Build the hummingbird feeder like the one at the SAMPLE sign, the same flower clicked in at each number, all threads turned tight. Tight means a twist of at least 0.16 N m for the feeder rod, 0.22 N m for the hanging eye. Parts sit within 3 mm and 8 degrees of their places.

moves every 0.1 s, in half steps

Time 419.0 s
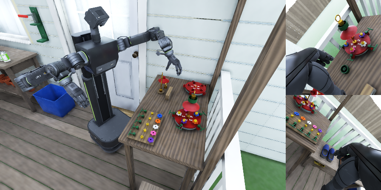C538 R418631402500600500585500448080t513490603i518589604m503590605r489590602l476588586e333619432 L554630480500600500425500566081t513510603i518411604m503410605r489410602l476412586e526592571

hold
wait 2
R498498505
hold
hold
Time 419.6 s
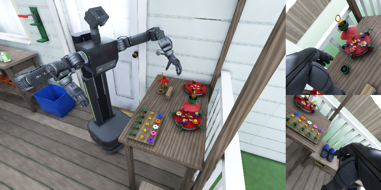C538 R418631403500600500585500448080t513490603i518589604m503590605r489590602l476588586e332619432 L553630480500600500425500566081t513510603i518411604m503410605r489410602l476412586e526592571

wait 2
R499498503 Lr500502500
Li501500500m501500500r500521501l501508504
Li502500500r501546487l503534504
Lm502500500r502549465l506552486
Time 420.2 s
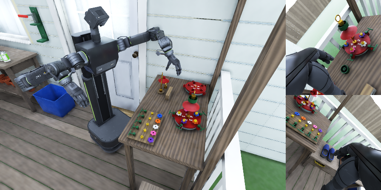C538 R418631403500600500585500448080t513490603i518589604m503590605r489590602l476588586e332619432 L553630480500600500425500566081t513510603i519411604m504411605r490447596l478437592e526592571

Lr502531455l505542463
Lr501510469l502519464
Ll500502479
Lr500500496
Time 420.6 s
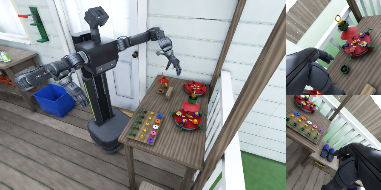C538 R418631403500600500585500448080t513490603i518589604m503590605r489590602l476588586e332619432 L553630480500600500425500566081t513511603i520411604m506411605r491466557l482468552e526592571

B501499500
Ll501500498 B506495503
B514488509
B523481514
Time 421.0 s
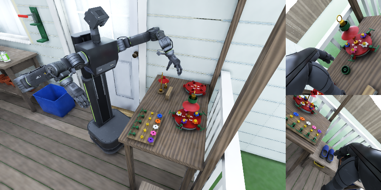C538 R421630399500600500586500450080t513490603i518589604m503590605r489590602l476588586e334619427 L555629478500600500424500565081t513511603i520411604m506411605r492466555l482467550e527592568

B532474519
B540468523
B546463526
B549460528
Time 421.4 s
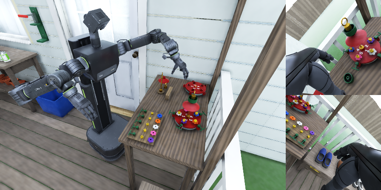C538 R435631377500600500590500456080t513490603i518589604m503590605r489590602l476588586e346619402 L564630465500600500419500559081t513511603i520411604m506411605r492466555l482467550e528592555

B550460529
B549461528
B546462527
B542466525
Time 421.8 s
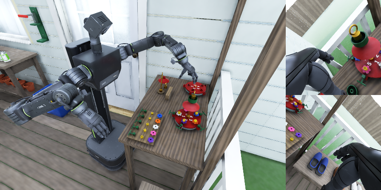C538 R454631353499600500593501464080t513490603i518589604m503590605r489590602l476588586e363619371 L574630452500600500415500552081t513511603i520411604m506411605r492466555l482467550e532592539

B536471521
B528477516
B519484511
B509493505
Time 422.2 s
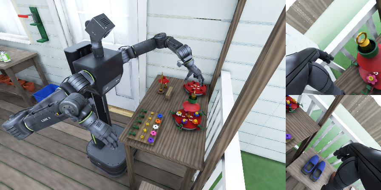C538 R465631341499600500595501468080t513490603i518589604m503590605r489590602l476588586e375619353 L581630446500600500412500548081t513511603i520411604m506411605r492466555l482467550e534592530

hold
hold
hold
hold
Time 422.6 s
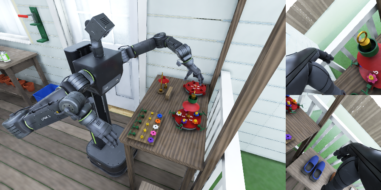C538 R464631343500600500595500468080t513490603i518589604m503590605r489590602l476588586e375619352 L580629447500600500412500548081t513511603i520411604m506411605r492466555l482467550e534592530

L476516479t500499500i500503501m500501500
L448528463t500494501i500509501m500507500
L419542448500500498500t500488501i500514501m500512500
L406550437t500485501i500512500m500512500
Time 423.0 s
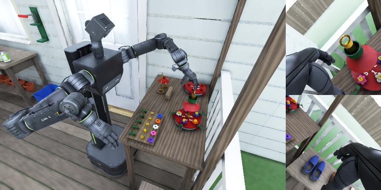C538 R465631342500600500595500468080t513490603i518589604m503590605r489590602l476588586e375619352 L571635439501600500412500548067t513501605i520423606m505420605r492466555l482467550e535592527

L403556431t500487500i500510500m500512500e509500444
L402560429498498500500t500490500i500504500m500511500e506490431
L406568435i500504500m500505500e502486425
L411576440t500498500i501500500m499500500e503500419
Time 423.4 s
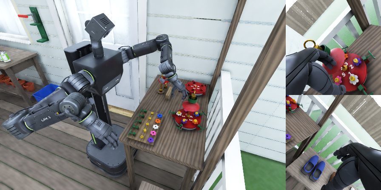C538 R465631342500600500595500468080t513490603i518589604m503590605r489590602l476588586e375619352 L554647427501600500412501547047t513490605i520430606m505431605r492466555l482467550e536591515

L414582443500500498500t500491499i500504499m500503499r500500499e502512415
L416586442t500499500i500502500m500502500r500500501e495510406
L416586442t500494500i500504500m500504500r500499500e492516401
L416586444t500504500i500500501m500500501r500500501e487526398
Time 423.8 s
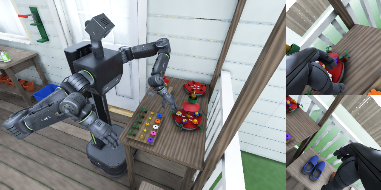C538 R465631342500600500595500468080t513490603i518589604m503590605r489590602l476588586e375619352 L539662416502600500412502547039t513485604i520434605m505433605r492466555l482467550e536593499

L416586444498500499500e480528396
R499498504 L421584445i500499500m500499500e472528394
L430572451e471530408
L443556462e474532428
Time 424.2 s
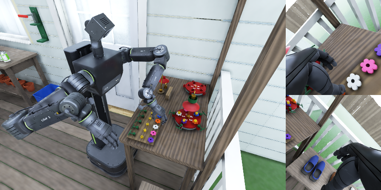C538 R464631342500600500595500468080t513490603i518589604m503590605r489590602l476588586e375619352 L525677406503600499412503547044t513489604i520433606m505432605r492466556l482467550e532598480

L466534480e487524462
hold
hold
hold
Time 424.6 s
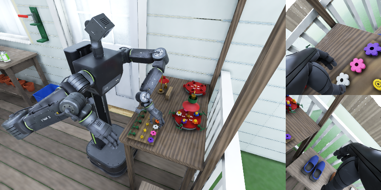C538 R465631342500600500595500468080t513490603i518589604m503590605r489590602l476588586e375619352 L522680404503600499412503547044t513489604i520433606m505432605r492466556l482467550e530601476

hold
hold
L499498502500498500500
L499508504
L500524508
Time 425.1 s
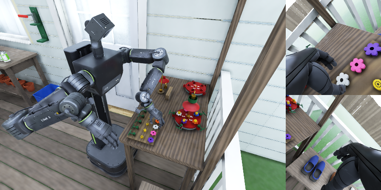C538 R464631342500600500595500468080t513490603i518589604m503590605r489590602l476588586e375619352 L522680404503600499411503546044t513489604i520433606m505432605r492466556l482467550e530601475

L502538508
L501542506
L499534504
L499520504
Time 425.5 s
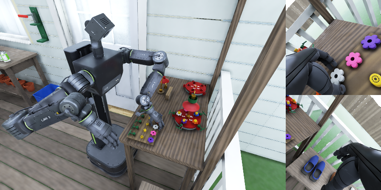C538 R465631342500600500595500468080t513490603i518589604m503590605r489590602l476588586e375619352 L522687404502600499411503546045t512490604i520433606m505432605r492466556l482467550e530605475

hold
Lt500500501
L502510501t500501501
hold
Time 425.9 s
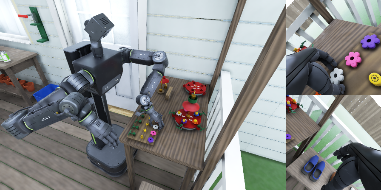C538 R464631342500600500595500468080t513490603i518589604m503590605r489590602l476588586e375619352 L522687404502600499411502546044t512488604i520433606m505432605r492466556l482467550e530606475

L500508502t500495501i500506500m500506500
L499506502t500489501i500511500m500511500
L499504502t501495500i500502500m500502500r500500499
Lt501488498i500503499m500502499r500500498l500499498
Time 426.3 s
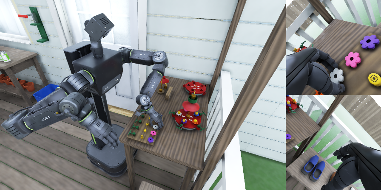C538 R464631342500600500595500468080t513490603i518589604m503590605r489590602l476588586e375619352 L522687404501600499411502546035t512487605i520440606m505439606r492466556l482467550e530606475

Lt502485497i499504498m500504498r500500497l500500498
Li499505499l501500498
Lr500500498l501500498
Lt501488498r500500498
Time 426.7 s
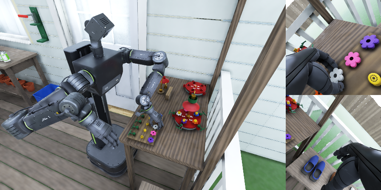C538 R464631342500600500595500468080t513490603i518589604m503590605r489590602l476588586e375619352 L522687404502600499411502546032t512484604i520440605m505439605r492466553l483467547e530606475

L501490504m500504499r500500498l500500498
L504466507i500505499r500500498l500500498e500472508
L517446527m500505499r500500498e508452531
L539438558
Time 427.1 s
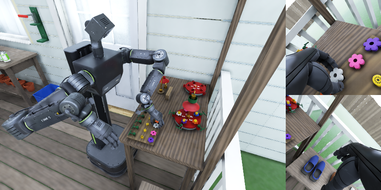C538 R465631342500600500595501468080t513490603i518589604m503590605r489590602l476588586e375619352 L523682405502600499411503546031t512483604i520440605m505439605r492467550l482467545e531602477

L558442587r500499498l500499499
L568448601
L571450606500502500500e520460625
L571450606e511462629
